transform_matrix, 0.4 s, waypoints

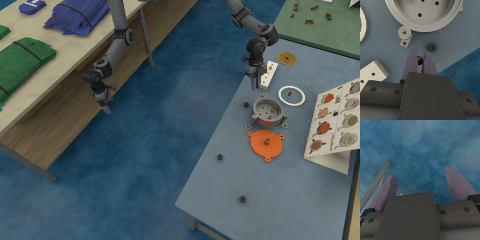R 483 -323 29, 8 11 -99, -99 -9 -9, 94. L 475 479 118, 40 12 -91, 29 -96 0, 13. Base. Camera 1257 114 1041, -54 -3 -84, 2 100 -5
right matrix: 0.100 -0.991 0.085 0.483 -0.990 -0.091 0.106 -0.323 -0.098 -0.095 -0.991 0.029; gripper: 0.094
left matrix: 0.870 0.288 0.401 0.475 0.260 -0.958 0.124 0.479 0.419 -0.004 -0.908 0.118; gripper: 0.013
base: 0.000 0.000 0.000

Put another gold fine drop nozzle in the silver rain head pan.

right matrix: 0.099 -0.991 0.086 0.483 -0.990 -0.090 0.105 -0.325 -0.096 -0.095 -0.991 0.030
left matrix: 0.863 0.310 0.398 0.546 0.279 -0.951 0.133 0.508 0.420 -0.004 -0.907 0.157; gripper: 0.000
